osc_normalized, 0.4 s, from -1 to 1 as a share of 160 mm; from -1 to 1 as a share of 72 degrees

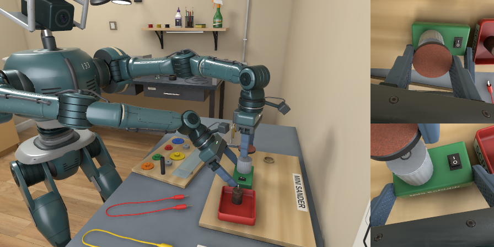R 618 213 40, 67 26 -69, 37 -93 1, 103. L 637 237 118, 0 -1 -100, 20 -98 1, 48. Base. Camera 904 -366 469, -59 71 -39, 77 64 -1

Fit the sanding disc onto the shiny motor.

[0.000, 0.000, 0.000, 0.000, 0.000, 0.000, -0.70, -0.025, 0.000, -0.034, 0.000, 0.000, 0.000, 0.30, 0.000, 0.000, 0.000]
